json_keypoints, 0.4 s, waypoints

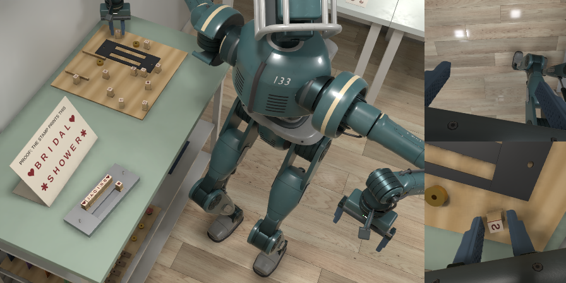R -31 -751 44, 1 1 -100, 70 -72 0, 30. L 296 433 302, 0 0 -100, 0 -100 0, 110. Base. Camera 1044 499 1456, -50 -35 -79, -63 78 5
{"right": {"points": [-32.6, -751.8, 164.2, -48.9, -732.9, 44.2, -14.0, -768.7, 44.2]}, "left": {"points": [295.9, 433.1, 421.8, 295.9, 368.0, 301.8, 296.0, 498.0, 301.8]}, "base": [0.0, 0.0, 0.000]}

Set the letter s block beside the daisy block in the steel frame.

{"right": {"points": [-32.6, -751.4, 156.2, -38.4, -743.6, 36.2, -24.5, -758.0, 36.2]}, "left": {"points": [295.8, 433.3, 421.7, 295.8, 368.2, 301.8, 295.9, 498.2, 301.7]}}
